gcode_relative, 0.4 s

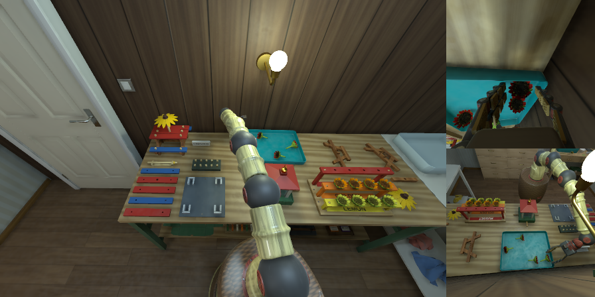R 860 -320 61, 2 -58 -81, 98 -15 13, 69. Base. Camera 57 161 926, 62 -24 -75, -35 -94 0

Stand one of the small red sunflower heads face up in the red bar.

G91 G1 X0.7 Y-12.2 Z-16.0 A0.1 B0.1 C-0.1 S67.0
